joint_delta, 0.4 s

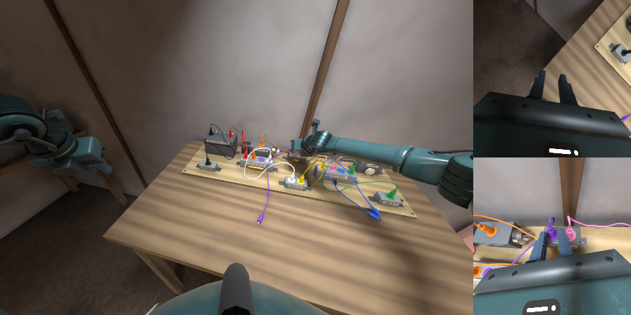R joints 84 40 -101 72 -135 37 -119, 714 -279 97, 78 -1 -63, -1 -100 0, 21. L joints 129 81 -120 122 -101 79 -124, 438 378 210, 41 10 -90, 26 -97 1, 26. Torso joints 385. Base. Head 0 38. Camera 116 0 506, 79 0 -62, 0 -100 0

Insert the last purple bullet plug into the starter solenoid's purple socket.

R588516502576695692425505 B500500500
